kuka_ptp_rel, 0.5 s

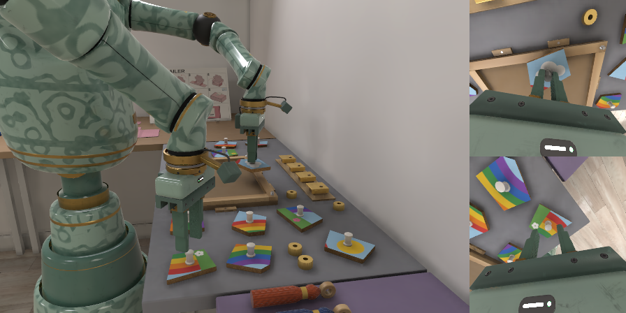R joints 82 83 -121 124 78 -66 100, 268 -386 58, -2 0 -100, -52 -86 1, 36. L joints 87 -1 -115 73 111 -76 76, 448 -34 84, -1 0 -100, -37 -93 0, 14. Torso joints 373. Base. Camera 266 -912 357, 15 95 -29, 99 -16 -1

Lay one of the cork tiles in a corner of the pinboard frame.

L: PTP_REL {A1 -5.36, A2 -10.02, A3 1.09, A4 -10.64, A5 -0.97, A6 -1.89, A7 -8.55}
L: GRIP(0.0)
